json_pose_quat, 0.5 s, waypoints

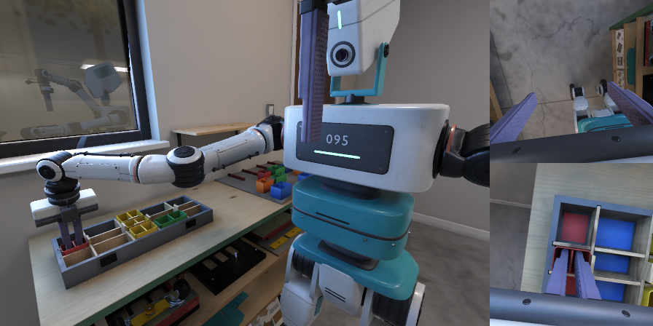R 574 -547 53, 1 -24 -97, -100 1 -1, 13. L 414 150 413, 0 0 -100, 0 -100 0, 128. Base. Camera 633 196 443, -69 -68 -26, -70 72 -2
{"right": {"position": [0.574, -0.547, 0.053], "rotation": [0.084, 0.699, -0.704, 0.089], "gripper": 0.013}, "left": {"position": [0.414, 0.150, 0.413], "rotation": [0.000, -1.000, -0.001, 0.000], "gripper": 0.128}, "base": [0.000, 0.000, 0.000]}

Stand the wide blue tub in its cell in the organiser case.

{"right": {"position": [0.568, -0.536, 0.093]}}
